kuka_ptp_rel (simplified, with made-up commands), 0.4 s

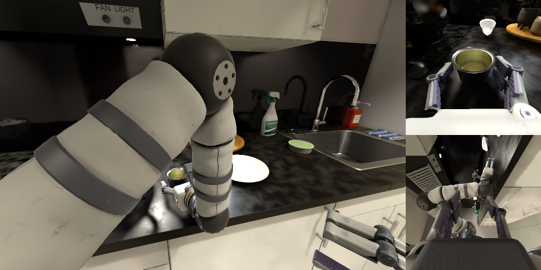R joints 89 64 90 133 4 -15 -12, 299 0 130, 11 99 0, 0 0 -100, 54. L joints 139 -8 2 126 -107 -69 -5, 389 387 18, 43 86 -27, 90 -44 0, 84. Torso joints 443. Camera 76 55 345, 76 55 -34, 59 -81 0

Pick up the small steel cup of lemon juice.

R: PTP_REL {A1 0.04, A2 -0.06, A3 -0.02, A4 0.02, A5 -0.01, A6 0.08, A7 0.02}
L: PTP_REL {A1 -0.02, A2 0.04, A3 -0.06, A4 0.06, A5 -0.14, A6 0.02, A7 0.20}
L: GRIP(44.5)
